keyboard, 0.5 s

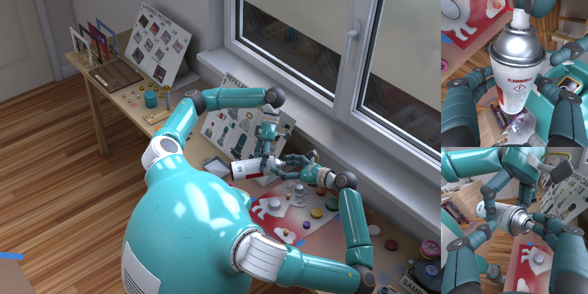R 193 1264 1284, -76 25 60, 64 15 75, 60, tips 0 -39 145, 12 38 146, -12 38 146. L 121 1285 1305, -21 79 -58, 9 -58 -81, 59, tips 0 38 145, 12 -37 147, -12 -38 147. Base. Camera 1562, -1 68 74, 100 1 0

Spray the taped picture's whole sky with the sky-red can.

R> d29 r3 s10 k6 l1 x15 L> d28 s13 k6 l1 x15
